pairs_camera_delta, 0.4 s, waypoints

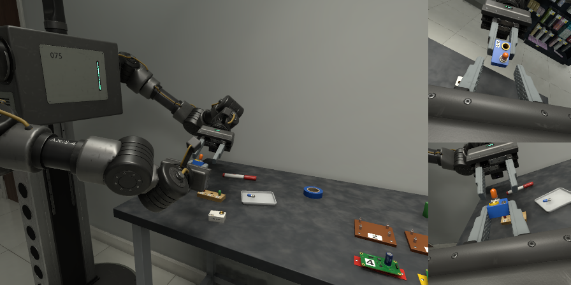R -44 64 676, 25 -10 96, 95 23 -23, 29. L -25 41 726, -32 56 -76, -95 -24 22, 50. Camera 1206, 1 -97 -24

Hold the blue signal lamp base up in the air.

R: position x=-2 y=+0 z=+1 rotation rx=-0.1 ry=+1.4 rz=+0.4 grip=-29 | L: position x=+15 y=-5 z=+29 rotation rx=+12.7 ry=-8.2 rz=-0.6
